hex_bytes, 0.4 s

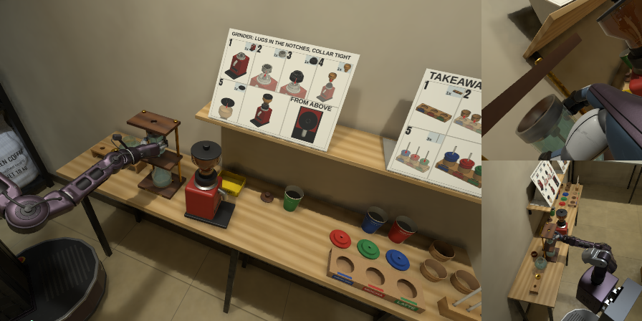R -280 607 823, 1 14 99, 100 0 -1, 52, tips 13 7 104, 20 71 105, 6 71 105, -8 36 47, -18 35 43. Base. Camera 867, 6 64 77, 100 -10 0

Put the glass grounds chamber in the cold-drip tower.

6DF7FF8348008008008AA800800800800800800800800800800800800800800800800800800
